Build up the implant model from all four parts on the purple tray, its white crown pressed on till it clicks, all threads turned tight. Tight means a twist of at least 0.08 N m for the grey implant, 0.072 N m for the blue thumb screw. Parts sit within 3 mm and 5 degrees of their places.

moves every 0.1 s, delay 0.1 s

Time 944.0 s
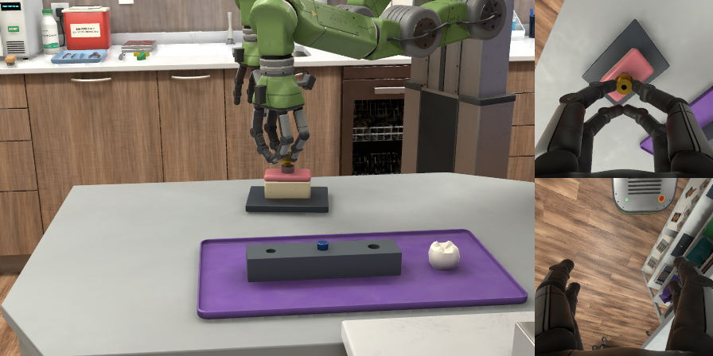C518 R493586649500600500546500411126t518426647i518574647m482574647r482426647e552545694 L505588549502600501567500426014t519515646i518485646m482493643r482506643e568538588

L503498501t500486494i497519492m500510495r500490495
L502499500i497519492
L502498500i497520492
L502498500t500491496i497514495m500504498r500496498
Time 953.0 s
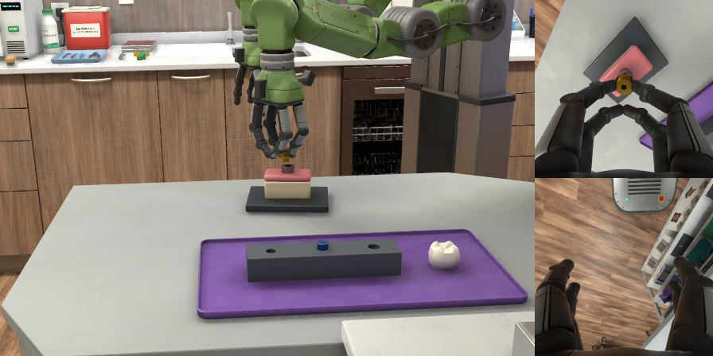C518 R493586649500600500546500411126t518426647i518574647m482574647r482426647e552544694 L504586548500600500567500426014t519515646i518485647m482494643r482505643e568539588

Lt500494497i498508497m500499500r500501500
Lt500494498i498508497
Li498509497
L503500502i498509497m500501500
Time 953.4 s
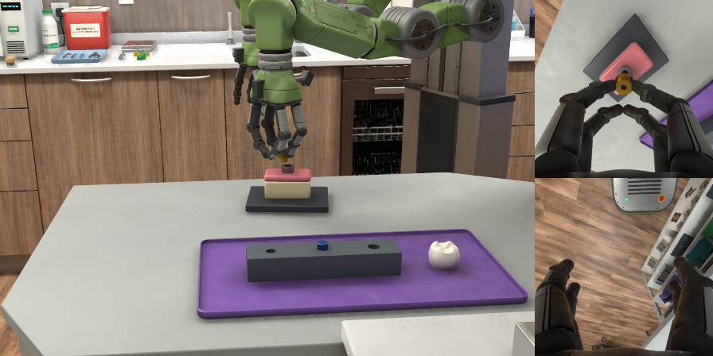C518 R493586649500600500546500411126t518426647i518574647m482574647r482426647e552544694 L503586548500600500567500426015t519515646i518484647m482492643r482507643e568538587

L504501503i498509497
L504503503i498509497
L504504503i498509497
L503504502i498509497
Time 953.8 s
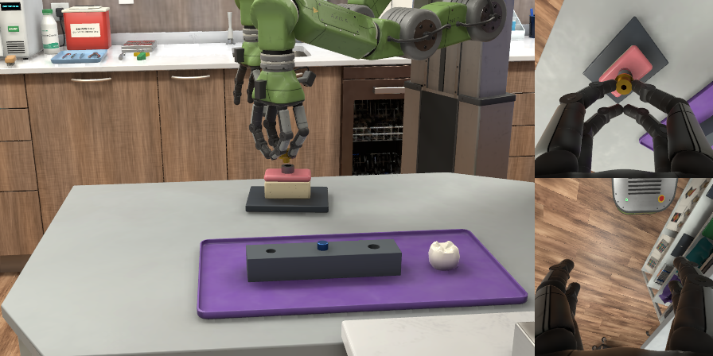C518 R493586649500600500546500411126t518426647i518574647m482574647r482426647e552544694 L504587549500600500567500426015t519515646i518484647m482492644r482507643e569539588

L501504501i498509497
L501505501i499509497
L501505501i499509497
L501505500i499509497
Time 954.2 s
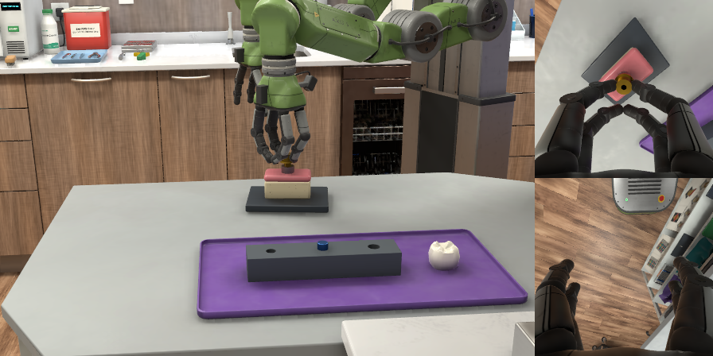C518 R493586649500600500546500411126t518426647i518574647m482574647r482426647e552544694 L505589549500600500567500426015t519515646i518484647m482492644r482507643e569540588

L501504500i499509497
Li499509497
L501500501i499509497
Li499509497
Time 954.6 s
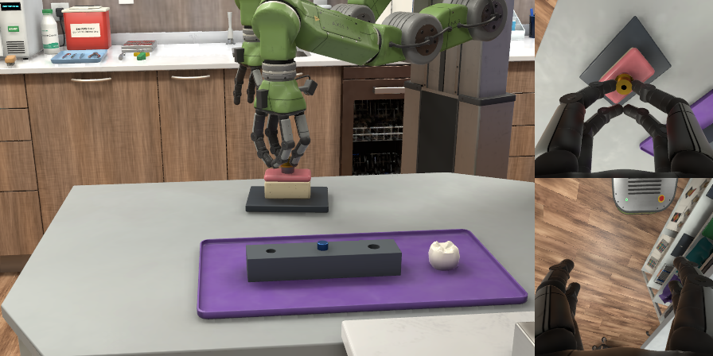C518 R493586649500600500546500411126t518426647i518574647m482574647r482426647e552544694 L505590549500600500567500426015t519515646i518484647m482492644r482507643e570541588

Li499509497
Lt500496498i499506498
Lt500499500i500502500m500501500
Lt500501500i500499500m500499500r500501500
L501500501500499500500t500501500i500498500m500498500r500502500
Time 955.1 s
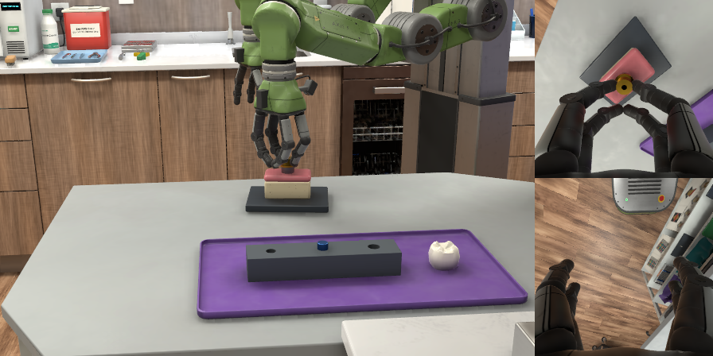C518 R493586649500600500546500411126t518426647i518574647m482574647r482426647e552544694 L505590549500600500567500426016t519516647i518484647m482492644r482507643e570541588

L501499500t500502500i500498500m500497500r500503500
L500495500t500502500i500497500m500497500r500503500
L501489499t500505500i500495500m500492501r500508501
L502483494500499501500t500503500i500496500m500491502r500510502
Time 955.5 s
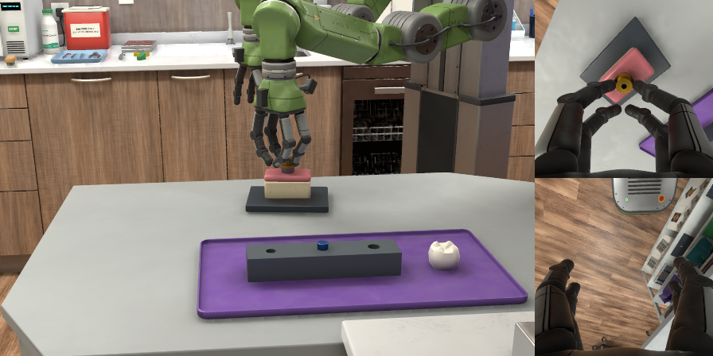C518 R493586649500600500546500411126t518426647i518574647m482574647r482426647e552544694 L505589549501600500567500426022t519519647i518481647m482489644r482510644e569541588

L504482485500495501500m500492502r500509502
L508489468500484500500m500494502r500506502
L512498453500472499500r500504501
L515504443500459500500
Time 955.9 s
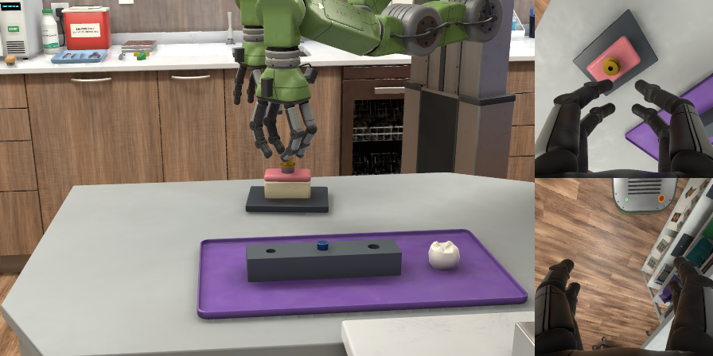C518 R493586650500600500546500411126t518426647i518574647m482574647r482426647e552544694 L507584539500600501578500437028t519522647i518478647m482480646r482520646e568537585

L518506439499450500500
L520506439499446500500
L520506440499446500500
L519506442498445500500
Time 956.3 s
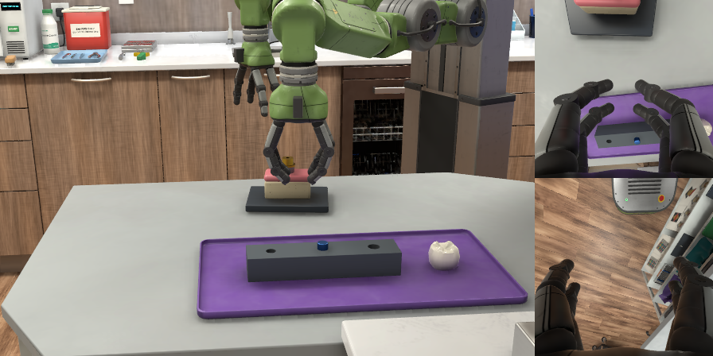C518 R493586649500600500546500411126t518426647i518574647m482574647r482426647e552544694 L513587514500600502600500503028t519522647i518478647m482479647r482522646e565533572

L518506445498445500500
L517506450498445500500
L515505456498445500500
L512504464498445500500
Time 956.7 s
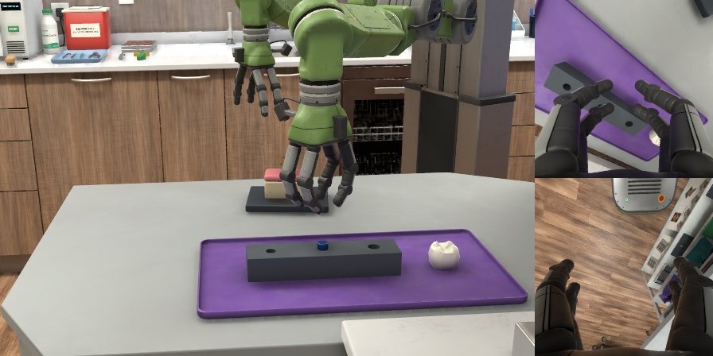C518 R493586649500600500546500411126t518426647i518574647m482574647r482426647e552544694 L519590491501600501568499573028t519522647i518478647m482479647r482522646e562526557

L510503472498446500500
L507503479499449500500
L505502485499454500500
L503500490498467500500
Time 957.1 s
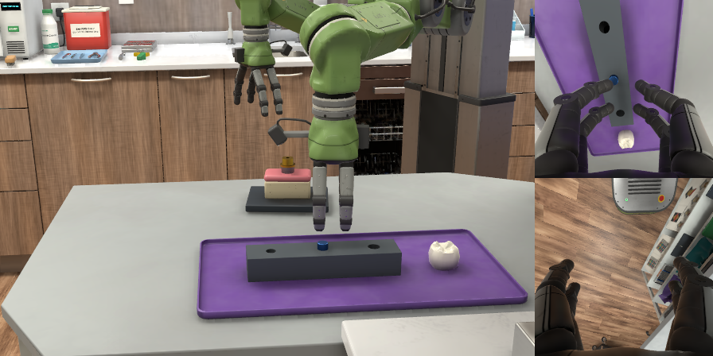C518 R493586649500600500546500411126t518426647i518574647m482574647r482426647e552544694 L523592480500600501500499600028t519522647i518478647m482479647r482522646e561519546

L501500495498480500500
L500499498499490500500
hold
hold
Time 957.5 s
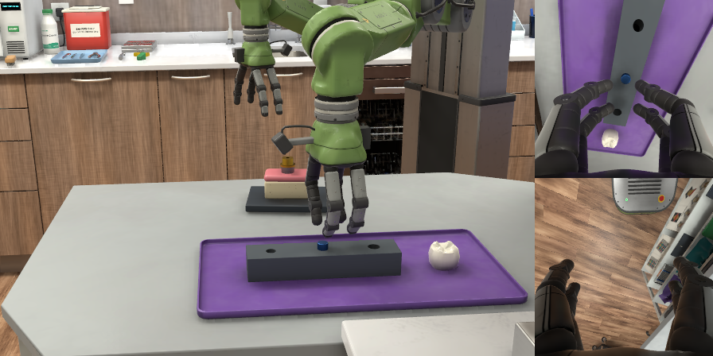C518 R493586649500600500546500411126t518426647i518574647m482574647r482426647e552544694 L523592477500600500473500596028t519522647i518478647m482479647r482522646e561518544

hold
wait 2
L500499503
hold
hold
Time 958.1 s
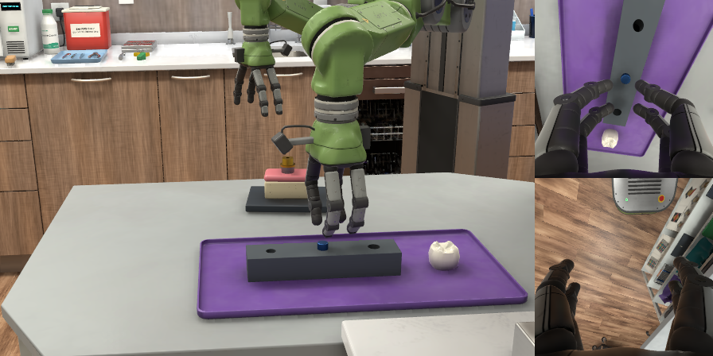C518 R493586649500600500546500411126t518426647i518574647m482574647r482426647e552544694 L523592477500600500473500596028t519522647i518478647m482479647r482522646e561518544

hold
L501503502e501506501
Re499500499 L501508503500499501500e501513502
L501514504
L501514503500499500500
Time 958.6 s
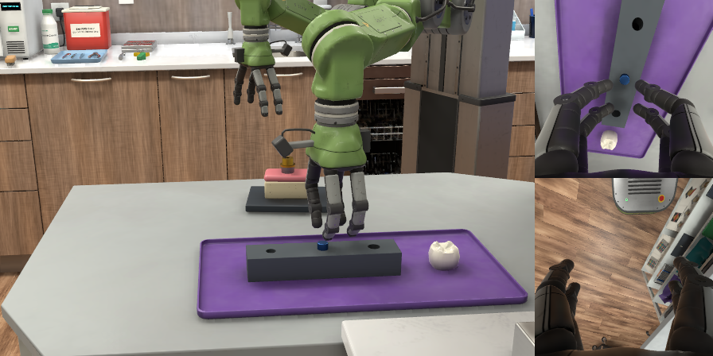C518 R493586649500600500546500411126t518426647i518574647m482574647r482426647e552544694 L523594478500600500473500596028t519522647i518478647m482479647r482522646e561521544

L501512502
L500507501
hold
hold
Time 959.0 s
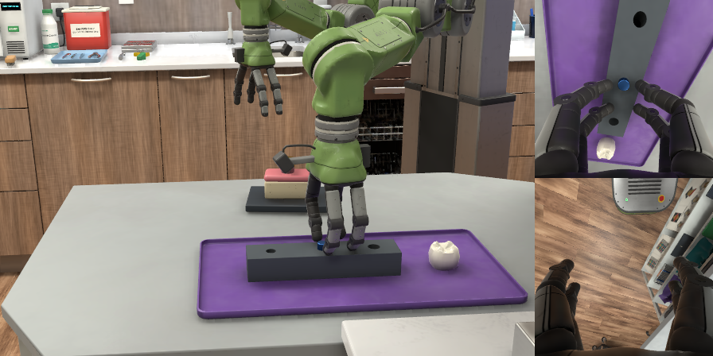C518 R493586649500600500546500411126t518426647i518574647m482574647r482426647e552544694 L523599478500600500472500596027t519522647i518478647m482479647r482522646e561523544

hold
Lt499495500i500505500m500505500r500496500
hold
Lt500495500i500505500m500505500r500496500
Lt500495500i500505500m500505500r500496500
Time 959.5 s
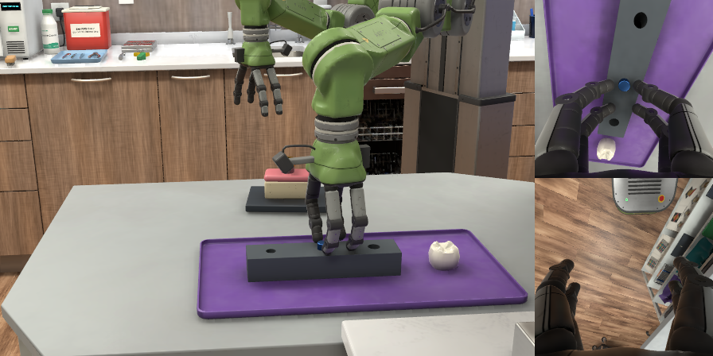C518 R493586649500600500546500411126t518426647i518574647m482574647r482426647e552544694 L523599478500600500472500596021t518518647i518481647m482482647r482519646e561523544

Lt500495500i500505500m500505500r500496500
Lt500495500i500505500m500505500r500496500
Lt500500499i500501500m500505500r500496501
Lr500496501
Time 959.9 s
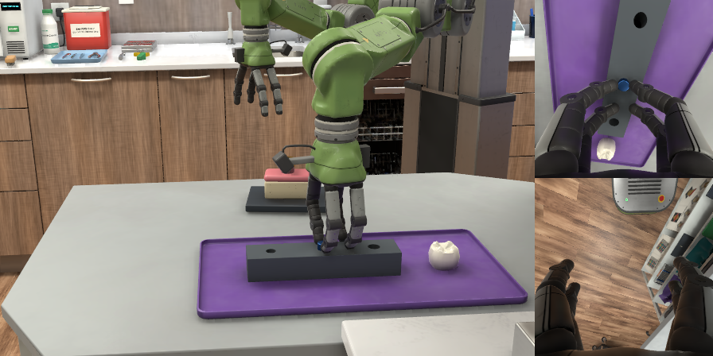C518 R493586649500600500546500411126t518426647i518574647m482574647r482426647e552544694 L523599478500600500472500596013t518513647i518485647m482487647r482515646e561523544

Lt500498499i500502499m500501500r500499500
Lt500491497i500511496m500508496r500493496
Lt500485495i500519492m500516492r500485492
Lt500483493i500524489m500520489r500480490
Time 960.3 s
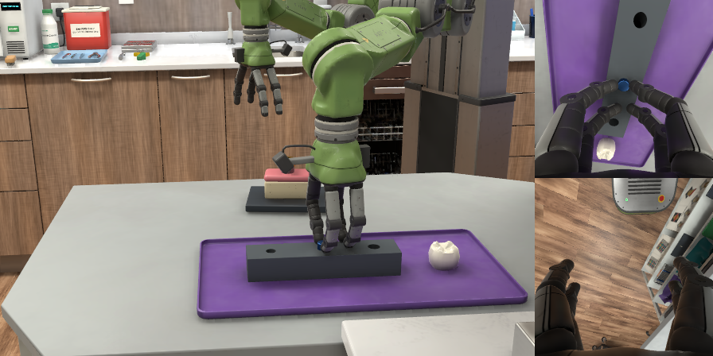C518 R493586649500600500546500411126t518426647i518574647m482574647r482426647e552544694 L523599478500600500472500596012t518513646i518485646m482492646r482511646e561523544

L501498502m500516492r500484492
L501493502m500515492
L500484501i500524489e500501502
L500474501
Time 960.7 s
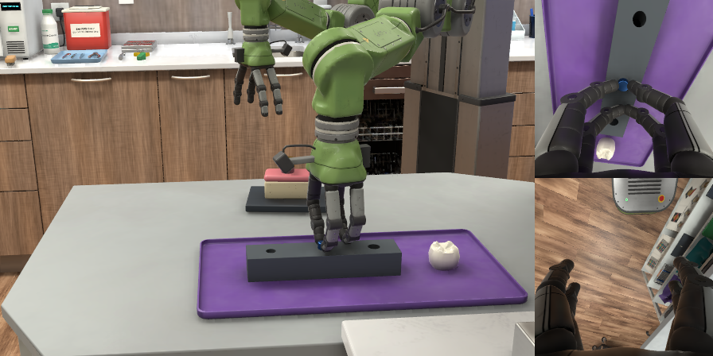C518 R493586649500600500546500411126t518426647i518574647m482574647r482426647e552544694 L523599478500600500472500596010t518511646i518486646m482496644r482507644e561523544

L499470506
L498470514500499500500
L496476530500497500500
L493481547500495500500
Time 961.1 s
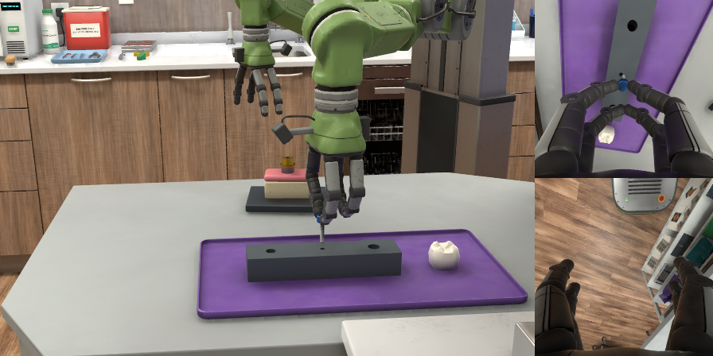C518 R493586649500600500546500411126t518426647i518574647m482574647r482426647e552544694 L523588480500600500471500596010t518511646i518486646m482496644r482507644e562521547

L491485559501494499500
L489487564501492499500
L489488564501492500500
L489489564502492500500
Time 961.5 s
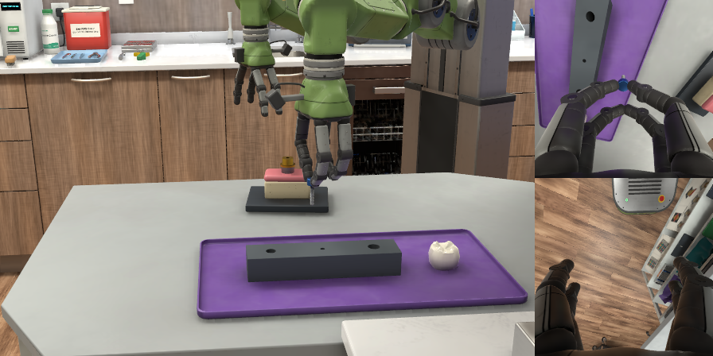C518 R493586649500600500546500411126t518426647i518574647m482574647r482426647e552544694 L520581502500600499463501593010t518511646i518486646m482496644r482507644e566521565

L489490562502491499500
L490492559502491499500
L491495554502491500500
L492498550502492500500
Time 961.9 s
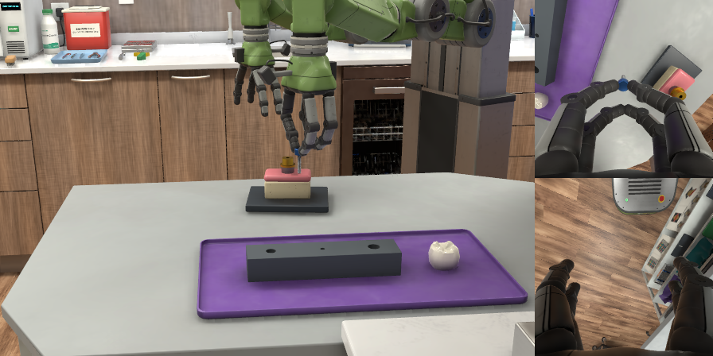C518 R493586649500600500546500411126t518426647i518574647m482574647r482426647e552544694 L516576527500600499452501588010t518511646i518486646m482496644r482507644e570530580

L492500544501492499500
L493501538501491499500
L495501531501492500500
L496501525501494500500
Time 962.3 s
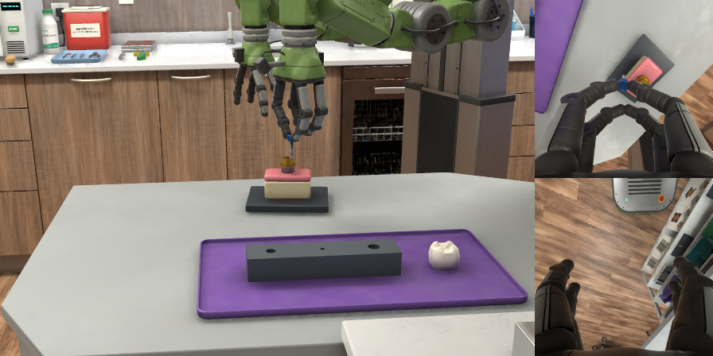C518 R493586649500600500546500411126t518426647i518574647m482574647r482426647e552544694 L513576546500600499442501581010t518511646i518486646m482496644r482507644e573536589

L497501519501496500500
L498500513
L499500508501499500500
hold
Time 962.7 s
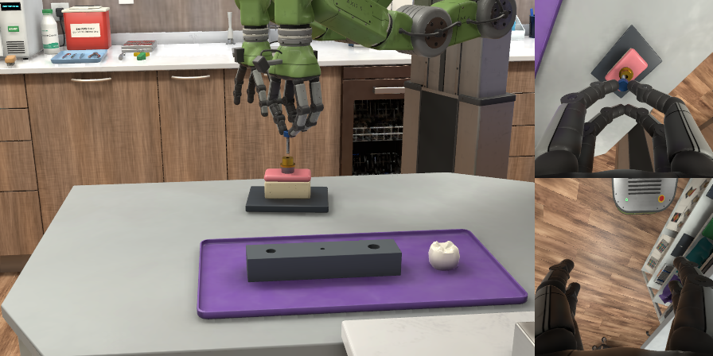C518 R493586649500600500546500411126t518426647i518574647m482574647r482426647e552544694 L512576554500600499437501578010t518511646i518486646m482496644r482507644e575538592

hold
hold
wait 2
L502499500
hold
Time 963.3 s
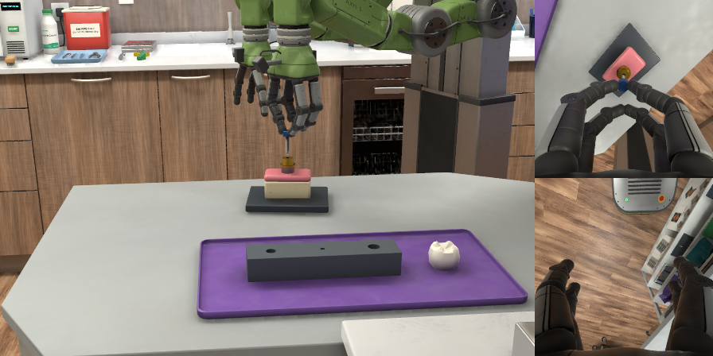C518 R493586649500600500546500411126t518426647i518574647m482574647r482426647e552545694 L511576555500600500437500577010t518511646i518486646m482496644r482507644e575538592

L501500500
hold
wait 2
L501500501
L501502502
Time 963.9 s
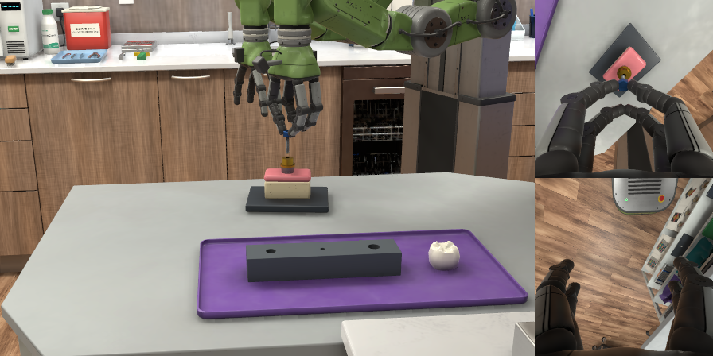C518 R493586649500600500546500411126t518426647i518574647m482574647r482426647e552545694 L512577555500600500437500577010t518511646i518486646m482496644r482507644e575538592

L501505502
L501506502
L501505501
L500505501
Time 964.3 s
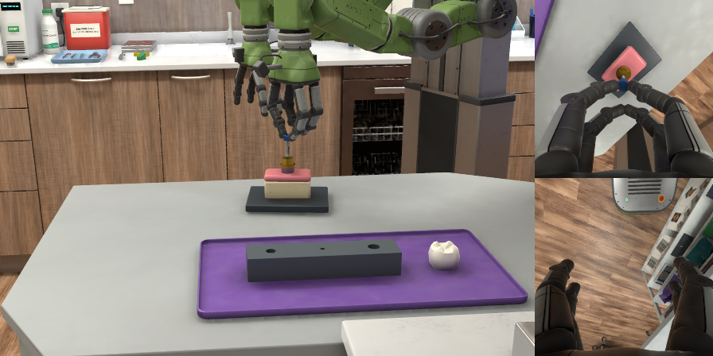C518 R493586649500600500546500411126t518426647i518574647m482574647r482426647e552545694 L512579555500600500437500577010t518511646i518486646m482496644r482507644e575540592

L500505500
L501505500
L501505500
L501505501
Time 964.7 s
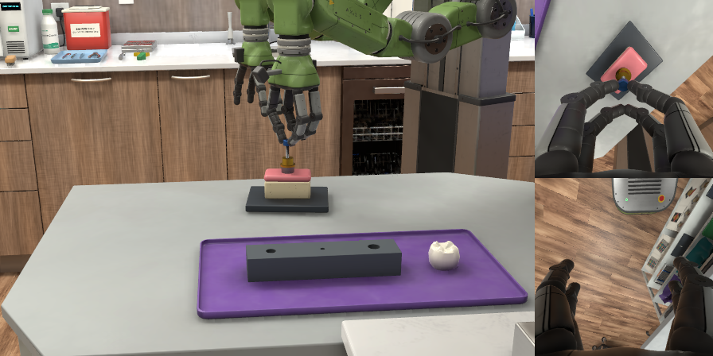C518 R493586649500600500546500411126t518426647i518574647m482574647r482426647e552545694 L512581555500600500437500577010t518511646i518486646m482496644r482507644e575541592

L501505501
L501505501
L501505501
L501505501
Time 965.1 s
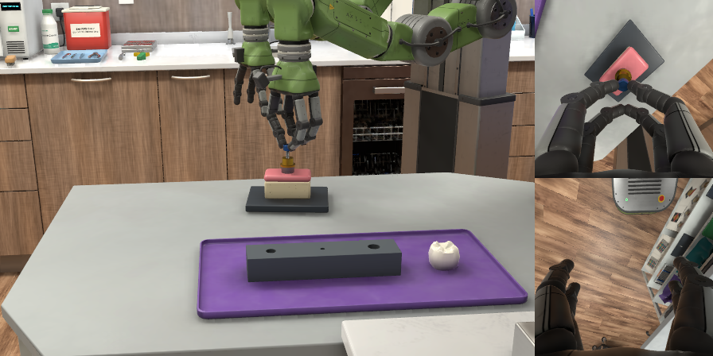C518 R493586649500600500546500411126t518426647i518574647m482574647r482426647e552545694 L512583555500600500437500577010t518511646i518486646m482496644r482507644e575543592

L501505500
L501505500
L501504500
L501502501
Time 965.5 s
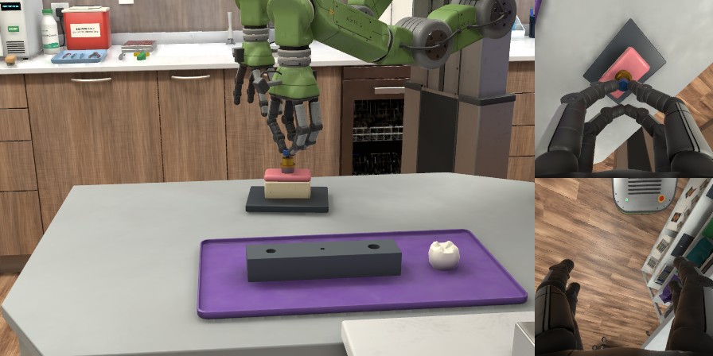C518 R493586649500600500546500411126t518426647i518574647m482574647r482426647e552545694 L512586555500600500437500577010t518511646i518486646m482496644r482507644e575544592

hold
hold
L502500499500512500500
L503500497500527500500
L504500495500543500500
